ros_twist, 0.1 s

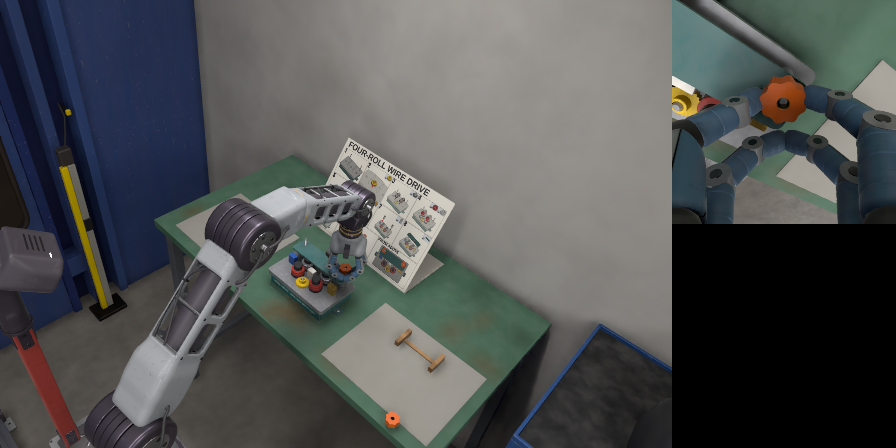R 945 51 113, 0 0 -100, 56 -83 0, 24, tips 18 -20 146, 18 20 146, -18 5 141, -18 -4 141. Base. Camera 132 -569 1156, 59 48 -65, 69 -72 9

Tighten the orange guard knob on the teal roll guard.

twist: {linear: {x: -0.007, y: 0.035, z: -0.005}, angular: {x: 0.00, y: 0.01, z: -2.16}}
gripper: {position: 0.010}
thumb: {thumb_x: 0.000, thumb_y: 0.000, thumb_z: 0.000}
index: {index_x: 0.000, index_y: 0.000, index_z: 0.000}
middle: {middle_x: 0.000, middle_y: 0.000, middle_z: 0.000}
ring: {ring_x: 0.000, ring_y: 0.000, ring_z: 0.000}
cmd_vel: {linear: {x: 0.000, y: 0.000}, angular: {z: 0.00}}
